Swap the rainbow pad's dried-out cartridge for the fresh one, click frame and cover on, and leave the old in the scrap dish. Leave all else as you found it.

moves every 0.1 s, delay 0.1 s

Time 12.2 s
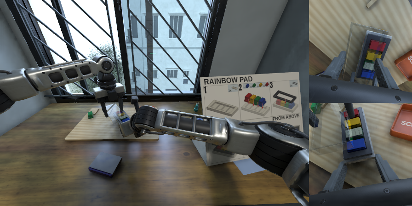C530 R471588345457570557580500560059e563549289 L453575355500600500580500560060e401529302

L464510489e478503479
L479519493
L491527497
L498526500
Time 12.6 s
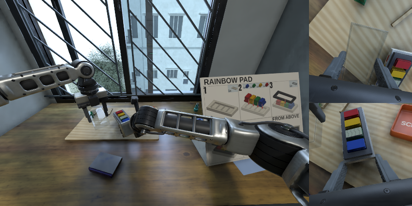C530 R471588345457570557580500560059e563549289 L436580350501600500580499560060e392531293

L500520500
L500513500
L500508500
L500504500
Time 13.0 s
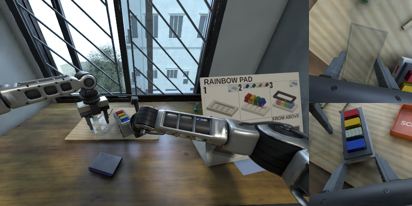C530 R471588345457570557580500560059e563549289 L436590350500600500580500560060e391534293

hold
hold
L500500500500500500517
hold
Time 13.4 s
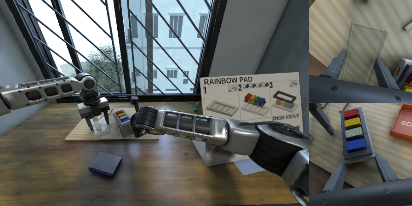C530 R471588345457570557580500560059e563549289 L435591350500600500580500560060e391534293

hold
hold
L500499500
L500495500
L500489500
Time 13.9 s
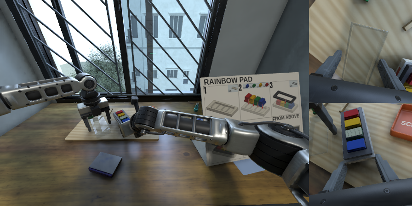C530 R471588345457570557580500560059e563549289 L435590350500600500580500560077e391534293

L500478500
L502469501500500500493
L512467503
L524470506
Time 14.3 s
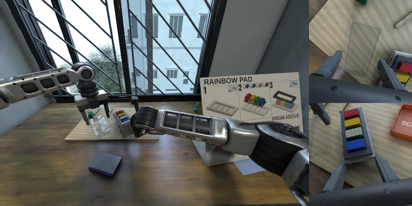C530 R471588345457570557580500560059e563549289 L436580350500600500580500560069e391532293

L536482510e524486521
L543495513e529490524
L542501513e529495522
L535503510
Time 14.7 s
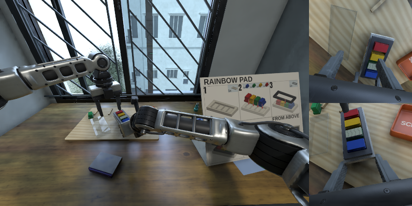C530 R471588345457570557580500560059e563549289 L452573355500600500580500560070e401527302

L523504506501500500500
L512505503
L505504501
hold
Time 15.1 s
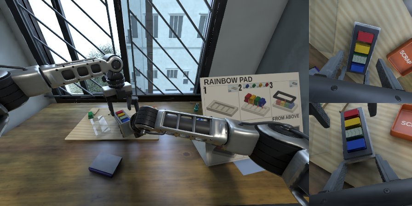C530 R471588345457570557580500560059e563549289 L461575357500600500580500560070e409527308

hold
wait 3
L499500500
hold
hold
